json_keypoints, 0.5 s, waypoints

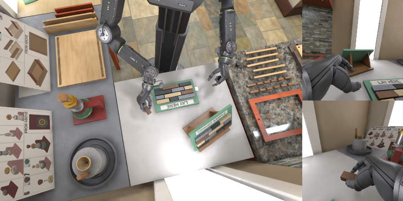R 526 15 68, 48 43 -76, 78 -60 15, 8, tips 13 25 104, 13 55 105, 5 37 54, -8 34 48, -18 35 44. L 281 316 101, 66 -47 -59, -72 -62 -31, 19, tips 12 -17 105, 12 -62 105, 5 -37 62, -8 -34 55, -18 -32 50. Base. Camera 718 96 938, -27 -8 -96, -29 96 0
{"right": {"points": [468.0, -36.8, 159.8, 514.6, 23.2, 65.9, 536.6, 6.3, 70.3], "thumb": [12.5, 25.3, 104.2], "index": [12.6, 55.1, 104.6], "middle": [5.4, 36.8, 53.8], "ring": [-8.3, 34.0, 48.0], "little": [-18.3, 34.5, 43.5]}, "left": {"points": [202.5, 372.8, 171.7, 267.2, 303.7, 95.4, 295.6, 328.0, 107.5], "thumb": [12.4, -17.3, 104.5], "index": [12.3, -61.6, 105.3], "middle": [5.2, -36.8, 62.5], "ring": [-8.1, -33.9, 55.5], "little": [-18.0, -32.5, 49.8]}, "base": [0.0, 0.0, 0.000]}

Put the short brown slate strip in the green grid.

{"right": {"points": [412.7, -51.8, 169.8, 430.8, 20.7, 75.4, 450.0, 20.2, 80.8], "thumb": [13.6, 35.2, 101.6], "index": [13.8, 46.3, 102.2], "middle": [5.3, 36.8, 53.3], "ring": [-8.3, 34.2, 47.5], "little": [-17.8, 34.0, 43.9]}, "left": {"points": [202.9, 372.6, 171.3, 268.1, 304.0, 95.1, 295.5, 327.5, 106.8], "thumb": [12.1, -18.0, 103.8], "index": [12.2, -61.3, 105.2], "middle": [5.2, -36.9, 62.7], "ring": [-8.1, -33.9, 55.6], "little": [-17.7, -32.5, 49.4]}, "base": [0.2, -0.2, -0.001]}
